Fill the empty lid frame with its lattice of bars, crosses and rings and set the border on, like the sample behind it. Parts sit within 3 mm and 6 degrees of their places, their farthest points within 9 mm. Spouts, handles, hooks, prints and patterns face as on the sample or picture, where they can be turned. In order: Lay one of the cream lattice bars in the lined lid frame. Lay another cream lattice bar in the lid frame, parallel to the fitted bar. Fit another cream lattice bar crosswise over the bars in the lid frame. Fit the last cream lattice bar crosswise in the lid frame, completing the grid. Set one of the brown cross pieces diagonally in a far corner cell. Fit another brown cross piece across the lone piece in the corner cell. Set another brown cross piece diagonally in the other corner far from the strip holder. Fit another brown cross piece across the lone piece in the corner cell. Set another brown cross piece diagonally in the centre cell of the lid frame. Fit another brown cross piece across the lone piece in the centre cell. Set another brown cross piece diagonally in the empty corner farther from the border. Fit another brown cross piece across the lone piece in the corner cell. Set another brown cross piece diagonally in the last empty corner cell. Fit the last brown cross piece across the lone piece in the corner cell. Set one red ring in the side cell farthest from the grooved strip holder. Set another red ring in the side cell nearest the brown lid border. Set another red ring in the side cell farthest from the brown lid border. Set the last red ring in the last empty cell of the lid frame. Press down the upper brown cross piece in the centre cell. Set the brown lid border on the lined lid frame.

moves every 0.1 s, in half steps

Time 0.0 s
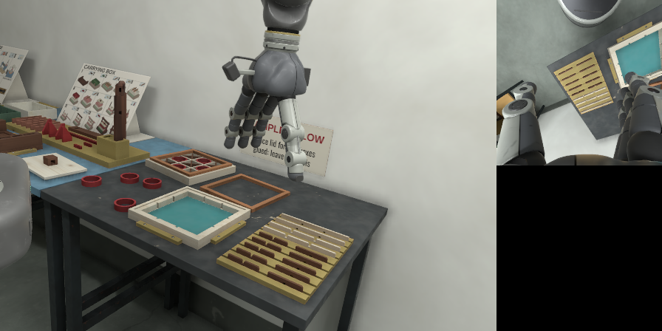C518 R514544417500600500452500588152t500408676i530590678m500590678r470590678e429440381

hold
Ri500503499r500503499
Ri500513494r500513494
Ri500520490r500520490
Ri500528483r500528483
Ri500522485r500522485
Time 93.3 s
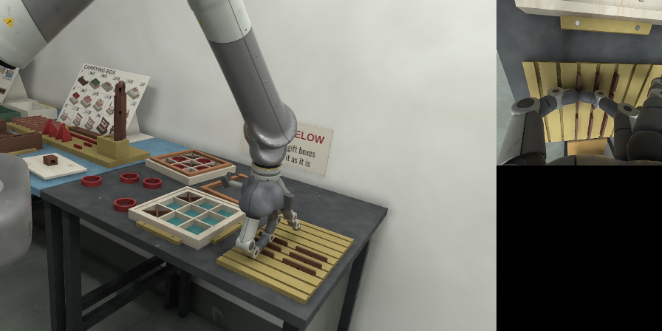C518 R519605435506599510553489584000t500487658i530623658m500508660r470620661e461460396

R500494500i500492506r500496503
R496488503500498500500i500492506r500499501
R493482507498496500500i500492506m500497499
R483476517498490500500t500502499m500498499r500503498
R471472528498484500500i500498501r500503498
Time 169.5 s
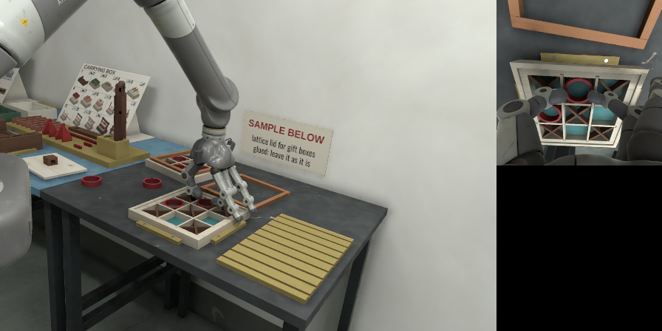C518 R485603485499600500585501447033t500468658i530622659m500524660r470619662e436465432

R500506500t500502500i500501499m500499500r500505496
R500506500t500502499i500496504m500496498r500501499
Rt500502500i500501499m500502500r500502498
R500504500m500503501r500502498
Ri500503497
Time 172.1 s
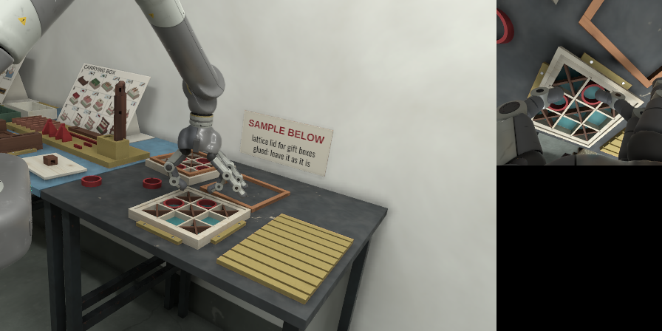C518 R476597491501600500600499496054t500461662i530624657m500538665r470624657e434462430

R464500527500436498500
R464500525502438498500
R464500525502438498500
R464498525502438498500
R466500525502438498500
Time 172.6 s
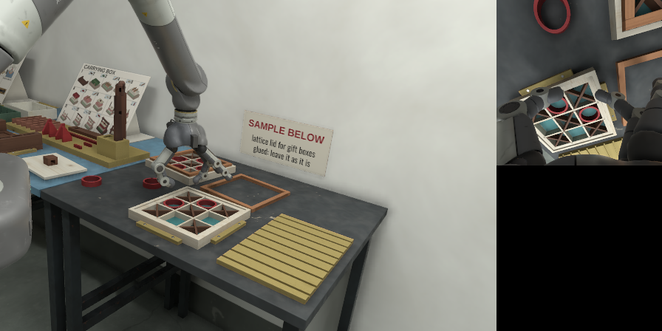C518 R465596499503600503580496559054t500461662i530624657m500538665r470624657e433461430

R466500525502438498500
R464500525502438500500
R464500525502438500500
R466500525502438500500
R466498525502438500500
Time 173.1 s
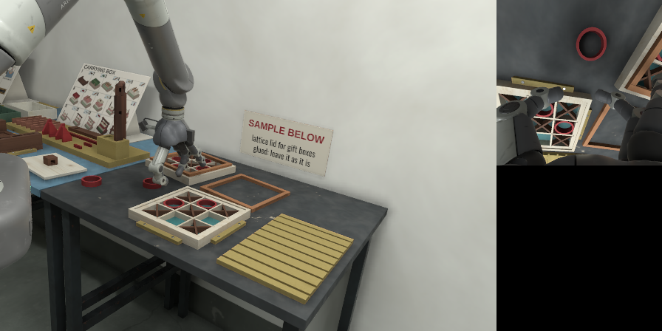C518 R456597506502600506532494595054t500461662i530624657m500538665r470624657e435462430

R466500525502438500500
R464500525502438500500
R464500525502438500500
R466500527504438501500
R466502527504438501500
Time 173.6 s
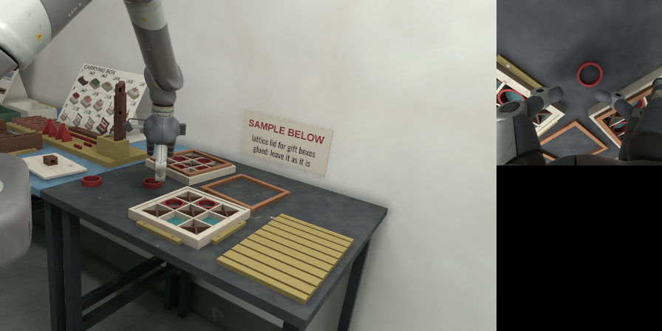C518 R446597513498600508473492596054t500461662i530624657m500538665r470624657e439465431

R470512522502444502500
R473522519500452502500
R481524516502462502500
R486522511502474500500
R491516506502484500500
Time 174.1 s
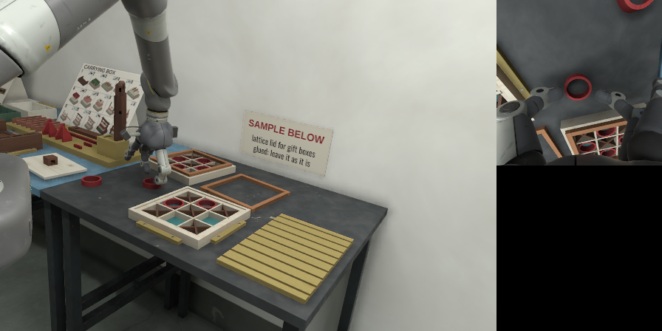C518 R440602517494600508439491579054t500461662i530624657m500538665r470624657e443471434

R495510505500492500500
R500506500
hold
hold
hold
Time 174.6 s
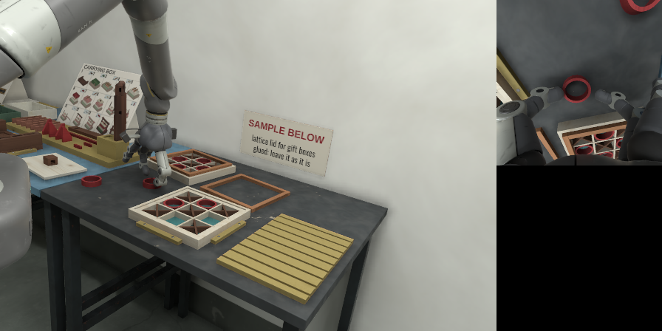C518 R440603517494600507438491578054t500461662i530624657m500538665r470624657e443472435

R502504500
R502506498
R502508498
R502510500
R500508500
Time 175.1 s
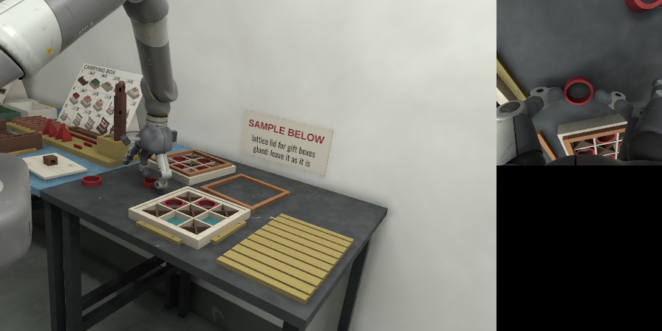C518 R440605517494600507438491578054t500461662i530624657m500538665r470624657e443473436

R500504500
hold
hold
Rt500505495m500495495
hold
Rt500504496m500495496
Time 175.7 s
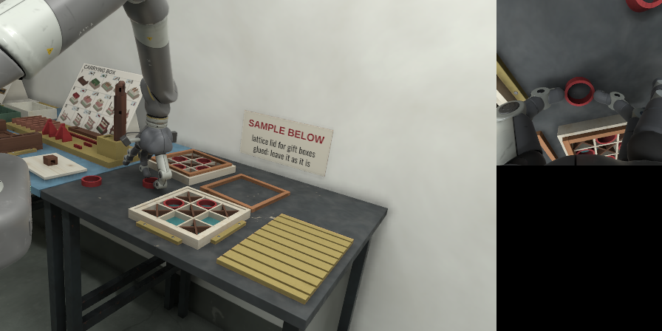C518 R440606517494600507438491578047t500464659i530624657m500534661r470624657e444473436

Rt500498502m500500501
Rt500499503i500497503m500497501r500497503
Rt500501503i500493506m500496500r500493506
Rt500502501i500493506r500493506
Rt500503499i500492506m500496498r500493506
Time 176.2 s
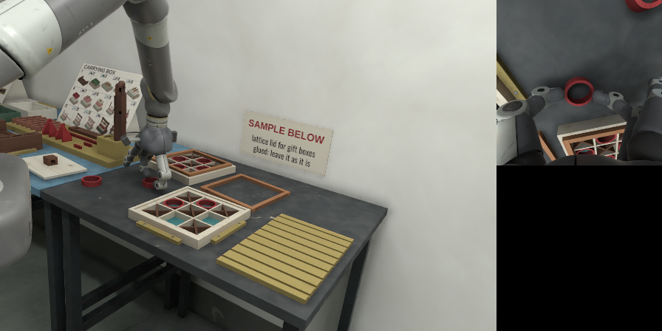C518 R440605517494600508438490578046t500463661i530619662m500533661r470619662e444473436

Rt500502498i500492506r500493505
Ri500492506r500495503
Rt500503497i500492505m500494497r500497502
Rt500505496i500492505m500493497r500493504
R500496500t500504497i500492505m500494497r500492505
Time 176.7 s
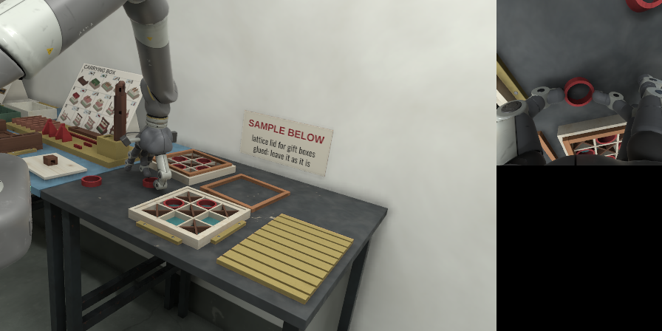C518 R440606517494600507438491578045t500464659i530607670m500533661r470612667e444473436

R502488498i500492505r500492505
R503478495500498502500t500503499m500494498r500492505
R507472484502496502500r500493504
R513470471502496502500i500499500r500496502
R520470454500494502500
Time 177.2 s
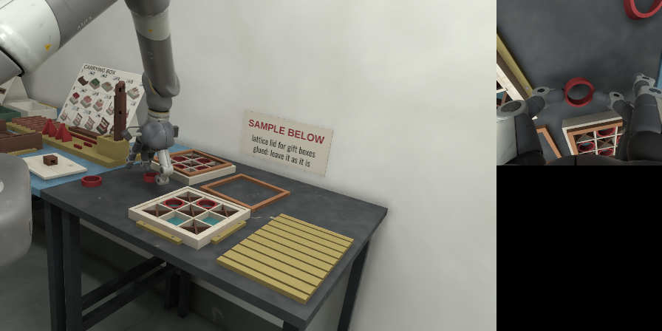C518 R442600514493599509436489576045t500464658i530599675m500533661r470600674e444469431

R531468437500490502500
R540476421503486504500
R546488410503484504500
R547498406503484504500
R545502404503484504500
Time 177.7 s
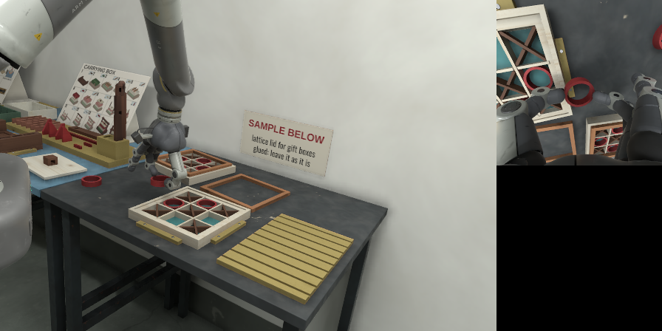C518 R451595495490599510428486568045t500464658i530600674m500533661r470600674e451460413

R547502404503484506500
R547500404501486506500
R544504410501486504500
R540508419501486504500
R533512435501490504500
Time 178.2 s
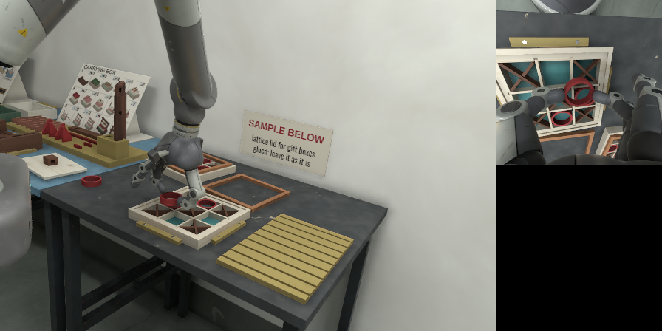C518 R464596467485598511419481555045t500464658i530600674m500533661r470600674e458456394

R523518451500492502500
R516518468
R509516482500498500500
R505510493
R502504498
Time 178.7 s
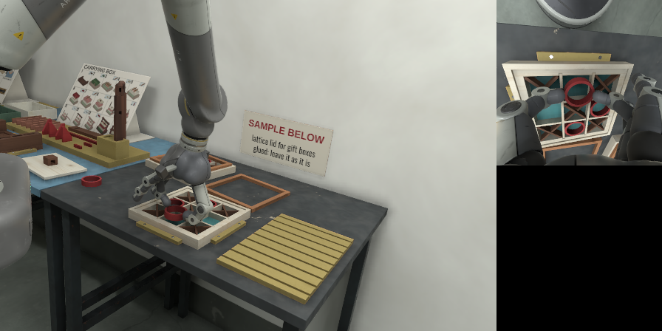C518 R468600459483598511417480551045t500464658i530600674m500533661r470600674e461458389

hold
hold
R500502498502502487500
R498504498504504477500
R494502499505502481500
